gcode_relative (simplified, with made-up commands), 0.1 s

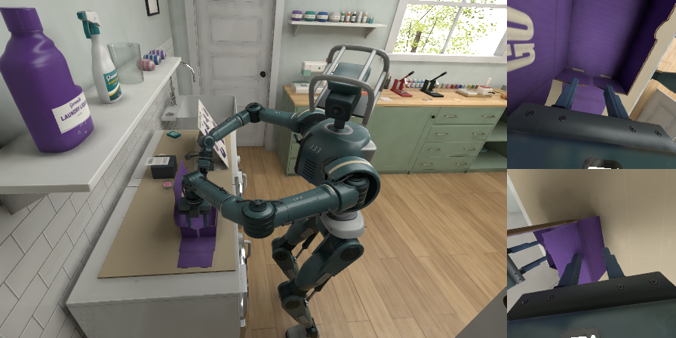R 547 -127 938, 10 58 -81, 0 -81 -58, 40. L 547 105 935, 1 -1 -100, -100 1 -1, 49. Base. Camera 415 828 1671, -9 -83 -55, -100 8 4

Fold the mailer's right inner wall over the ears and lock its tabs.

T1 G91 G1 X0.3 Y4.7 Z0.4 A-0.6 B0.2 C0.0 S37.3
T2 G91 G1 X0.0 Y0.0 Z0.0 A0.0 B0.0 C0.0 S49.8
